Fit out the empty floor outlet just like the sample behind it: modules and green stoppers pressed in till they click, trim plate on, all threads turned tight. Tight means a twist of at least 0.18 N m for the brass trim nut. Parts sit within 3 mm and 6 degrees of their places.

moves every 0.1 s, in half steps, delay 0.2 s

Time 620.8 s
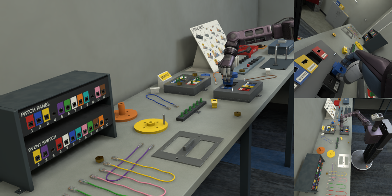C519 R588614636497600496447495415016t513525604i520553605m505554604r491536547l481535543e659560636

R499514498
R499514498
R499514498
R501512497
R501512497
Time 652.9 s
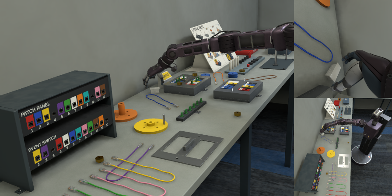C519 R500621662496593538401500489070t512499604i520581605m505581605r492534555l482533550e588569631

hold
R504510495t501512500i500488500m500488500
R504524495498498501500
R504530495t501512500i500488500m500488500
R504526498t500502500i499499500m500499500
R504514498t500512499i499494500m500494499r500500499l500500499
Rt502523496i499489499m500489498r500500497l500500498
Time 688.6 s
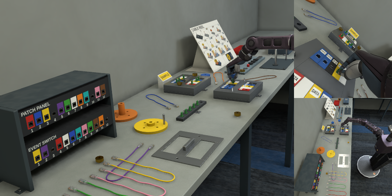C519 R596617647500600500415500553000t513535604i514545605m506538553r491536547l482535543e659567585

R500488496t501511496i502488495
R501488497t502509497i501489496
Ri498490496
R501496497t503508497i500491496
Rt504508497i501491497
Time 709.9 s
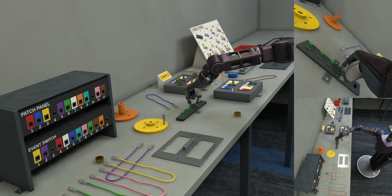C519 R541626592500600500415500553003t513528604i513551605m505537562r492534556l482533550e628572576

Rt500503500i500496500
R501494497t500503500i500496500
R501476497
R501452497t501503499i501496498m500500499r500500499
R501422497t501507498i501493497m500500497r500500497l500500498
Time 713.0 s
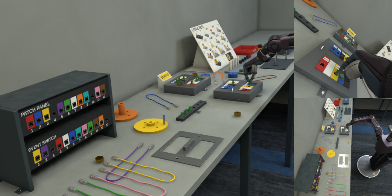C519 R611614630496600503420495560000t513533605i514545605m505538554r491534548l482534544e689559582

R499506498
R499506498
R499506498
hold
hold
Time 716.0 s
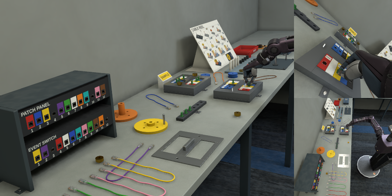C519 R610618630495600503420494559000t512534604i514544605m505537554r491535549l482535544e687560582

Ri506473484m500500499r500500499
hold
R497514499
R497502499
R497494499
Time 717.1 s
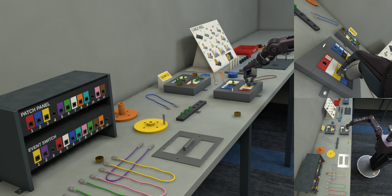C519 R610618630496600503420495559000t512534604i514544605m505538553r491536547l482535543e687560582

R498498496t501508497i501493497
R498496496t500499500i500501500
R499490498t500497500i499503500
R499474498t500496500i499505500
R495458494t501489500i499513500m500499504r500500501l500499503
R470460477500498500500t501489500i499511500r500498505
R438472460499498498500t501493500m500499507r500499504l500499503
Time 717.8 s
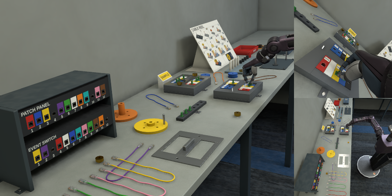C519 R610615630496600503420494559001t511529604i513548605m505538553r491536547l482535543e688560582

R409486442499496498500t501498500i500502500
R391496430498496496500m500501503r500498503l501498503
R381500424t500501500m500500502r500498503
R381500424499498498500m500500502
R382498426499496498500r500500501l500500501
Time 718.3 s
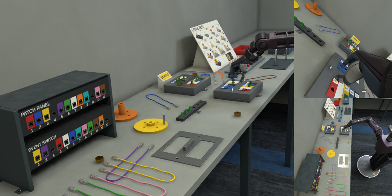C519 R591610618497600502418496557014t513521604i513557605m505537560r492533553l482533548e679562584

R381498424499496498500r500501501e392514496
R384500425499496498500l500501501e388508489
R383500423499496498500r500501501
R383504423499496498500m500500501
R387510426499496498500
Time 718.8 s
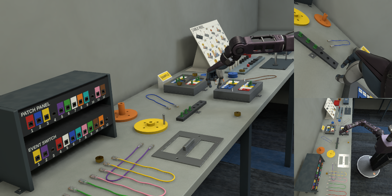C519 R562610601499600501417498555013t512521604i513557605m506536562r492534555l482533550e653566584

R399524433
R417534444500498500500
R448542466500498500500
R477542483
R497528495
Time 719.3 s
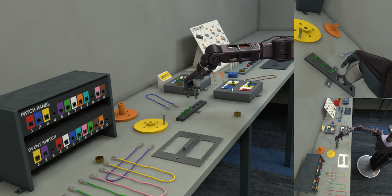C519 R537615585500600499415501553013t512521604i513557605m506536563r492534555l482533550e627570575

hold
hold
hold
hold
R501498497
hold
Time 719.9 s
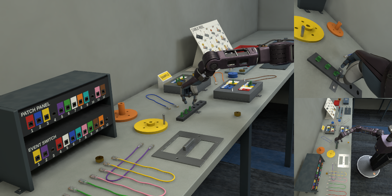C519 R536620584500600499415500553013t512521604i513557605m506536563r492534555l482533550e624573573

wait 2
R504510498t500505500i500496500
R504522500502502499500
R503528501i500496500
R501524497t500504500i500495500
R501516497t500504500
Rt500504500i500495500
Rt500504500i501495500
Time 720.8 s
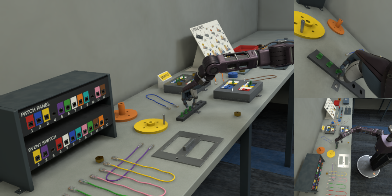C519 R536625585501600500415501553005t513526604i513553605m506536563r492534555l482533550e624575572

Rt500504500i501495500
Rt500504500i501495500
Rt500504500i501495500
Rt500503499i500496499
R501494497t501507497i501492496m500500498r500500498l501500498
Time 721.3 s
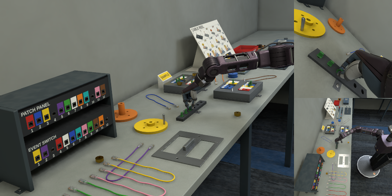C519 R536626585501600500415501553000t513532605i514546606m506536563r492534555l482533550e624576572

R501474497i501493497m500500497e503482505
R502448499t501509497i501496498r500500497
R506420503t501508497i501497498m500500497l500500498
R517408511500502500500i500498498m500500497r500500498l500500498
R548430545501504502500
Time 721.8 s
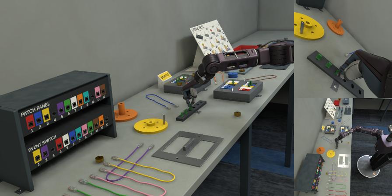C519 R536621585501600500415500553000t512530605i514542605m506536560r492534553l482533548e624573573

R581468577501504502500i500498498m500500497r500500498l500500498
R605494601501506502500
R609498605502506504500e604490538
R607498600502506504500i501498498m500501498r500501498l500501499
R606498598501506502500
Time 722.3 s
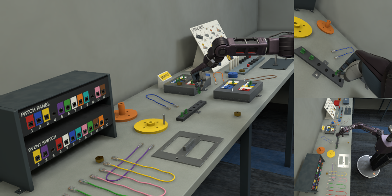C519 R550609598499600501417499556000t512530604i514542605m506536556r492534550l482533546e638568580

R607500600501508502500
R606502603501508502500
R599504595502506504500
R587510583503506501500
R561522556503504501500
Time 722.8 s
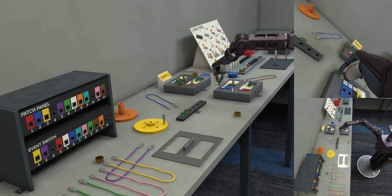C519 R576609623497600502420497560000t512530604i515542605m506537554r492535549l482534545e659566585

R532530531
R512522510
Rt502509497i500498498r500501499l500500499
R501500497
hold
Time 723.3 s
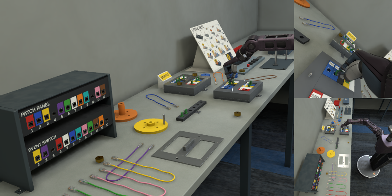C519 R589614636496600503422495562000t512530604i515542605m506537554r492535549l482534545e666566585

hold
R498498496500506500500
R497496495501510502500
R497498495
R500502496
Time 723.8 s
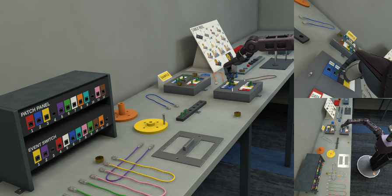C519 R589614636496600503423495563000t513531604i514543605m506537554r492536548l482534544e666566585

R501504497
R499506498
R499506498
R498506496
R501502497
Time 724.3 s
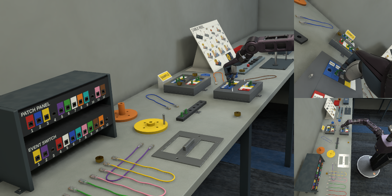C519 R589615636496600504425494566000t513531604i514543605m506537554r492536548l482534544e666567585

R501500497
hold
hold
R501496497
R501494497
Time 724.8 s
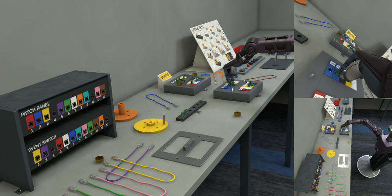C519 R589616636495600504425494566000t513531604i514543605m506537554r492536548l482534544e666567585

R500494500
R498498501
R498502501t503508498i500497498
R499506498
R501506497
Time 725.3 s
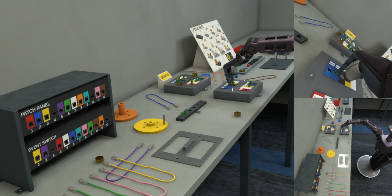C519 R589615636495600504425494566000t513531604i514543605m506537554r492536548l482534544e666567585

R501506497
R501504497
hold
hold
hold
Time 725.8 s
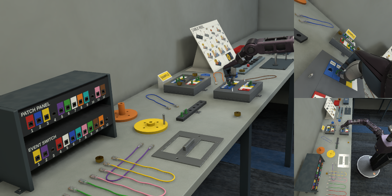C519 R588617636495600504425494566000t513531604i514543605m506537554r492536548l482534544e666567585

R501502497t503517494i502490495m500500501r500500501l501500501
R501508497t504526488i504481489
R501516497t504530484i505477485m500500499r499500500l500501500
R501520497t505530484i506475484l500501499
R499524498i506473484r500501498
R499530498t506528486
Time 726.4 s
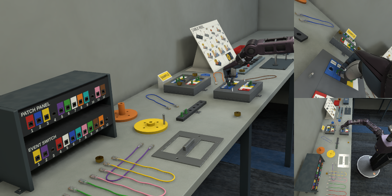C519 R589618636495600504425494566000t513533604i514543605m506537555r492535549l482534544e666568585

R498530501
R498528501t504527486i506471483
R498516501
R498504501e498494501
R498496501498500496500e498492501
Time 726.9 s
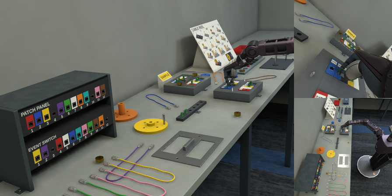C519 R589619636494600504425492566000t512535603i514545605m506537553r492536547l482535543e665568585

R497492499e498492501
R499492498
hold
hold
R499496498
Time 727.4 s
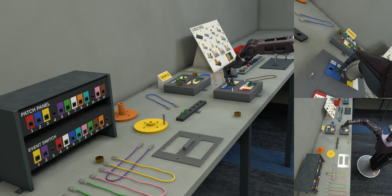C519 R589618636496600503425495566000t512534604i514544605m506537553r492536547l482535543e665567585

hold
R499496498t504523489i504477488l500500499
R501492497t503519492i503481491
R501488497t503516494i503484493
R501486497t503514495i502486494
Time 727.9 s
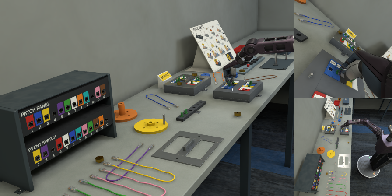C519 R589617636496600503425495566000t512534604i514544605m506537553r492536547l482535543e665567585

R501488497t503512496i502487495
R501490497t502511496i502489496
R499492498
R499494498t502510497i502490496
Rt502509497
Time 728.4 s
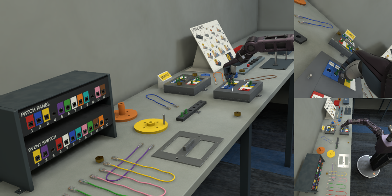C519 R589615636496600503425495566000t512534604i514545606m506537553r492536547l482535542e666566585

Rl500500501
hold
R499498494t501507498i500493498
R487492480500496500500t501502499i500498499l500500499
R471486461500488500500t500499500i500501500l500500499
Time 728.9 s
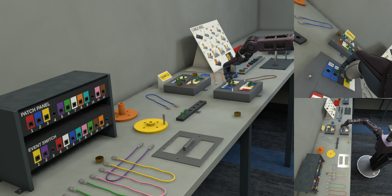C519 R589614636496600503425495566000t512534604i515545606m506537553r492536547l481535543e666566585

R447486437499480498500t500497500i500503500
R428490418499474498500t500495500i500505500
R414494400499470498500t500483500i499516499m500499504r500499504l500500501
R408496393499468498500t501486500i499514499m500499506r500499503l501498504e444504496
R405498387499466498500m500499506r500498506l501497504e437504492
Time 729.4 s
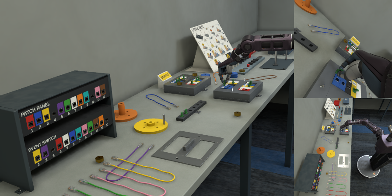C519 R580612626496600502418495557000t512531604i515548606m506537553r492536547l481535542e662566585

R403498388499466498500i499503500m500500505r500500503l501499505e428504488
R406498389499466498500t500499500r499501503l500500503
R406498389499466498500i499500500m500501502r500500502l500500502
R405498387499466498500l500500501
R407498391499466498500m500500501l500500501
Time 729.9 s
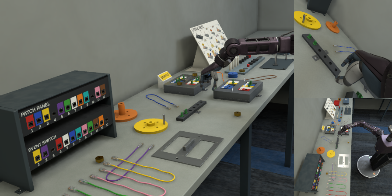C519 R556612600497600501405497532020t513517604i513562605m506536561r492535553l482533548e646568583

R412498397499468498500r500499501l500500501
R422498407499472498500
R441498427500478500500l501500501
R458498445500484500500r500500501e453492470
R478498471e476494483
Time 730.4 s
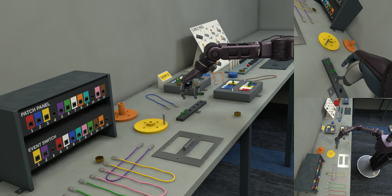C519 R534612575500600500400500505020t513517604i513562605m506536562r492534555l482533549e624570574

R492498489500496500500
hold
hold
hold
B501500497
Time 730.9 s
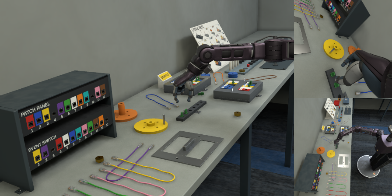C519 R528612568500600500400500497020t513517604i513562605m506536562r492534556l482533550e618569570

B504502489
B508506476
B513509463
B518511451
B522513442
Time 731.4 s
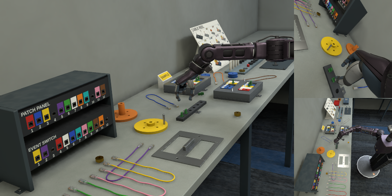C519 R531612574500600500400500502020t513517604i513562605m506536562r492534556l482533550e620569571

B524515433
B526516426
B528517422
B529517420
B529517421
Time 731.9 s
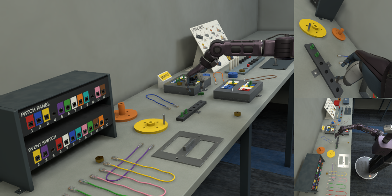C519 R546612601500600500403500525020t513517604i513562605m506536562r492534556l482533550e631569577

B527516424
B526516428
B523514435
B520512444
B516510454
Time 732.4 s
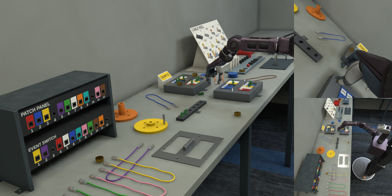C519 R571612627500600500414500551020t513517604i513562605m506536562r492534556l482533550e647569580

B513508466
B508505478
hold
hold
hold
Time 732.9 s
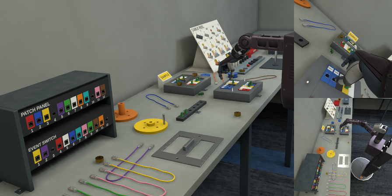C519 R585612637500600500421500562020t513517604i513562605m506536562r492534556l482533550e656569581

R501498493 B500500499
R501500488
hold
hold
hold
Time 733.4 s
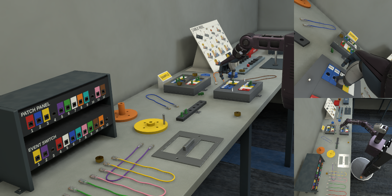C519 R586612636500600500421500562020t513517604i513562605m506536562r492534556l482533550e657569580

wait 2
R499484498
R499472498
R499464498
R500468496
hold
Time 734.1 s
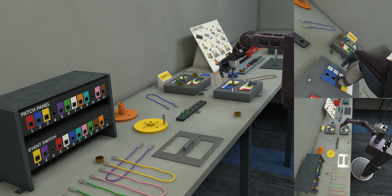C519 R586609636500600500421500562020t513517604i513562605m506536562r492534556l482533550e657568581

R500492496
R499498498
hold
hold
B501498504
B504490517
